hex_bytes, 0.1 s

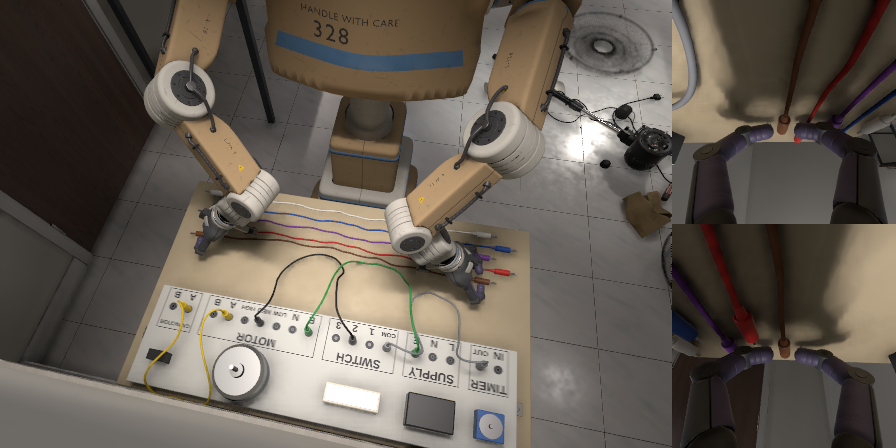R -353 882 430, -60 79 12, -20 0 -98, 21, tips 0 -19 130, 0 19 131. L 284 882 305, 61 79 -4, 7 -1 100, 21, tips 0 19 130, 0 -19 131. Base. Camera 890, -3 89 45, 100 4 0

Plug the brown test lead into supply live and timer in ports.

81480181E800800800D41800800800800800800817803817800800800D4D800800800800800800800800800
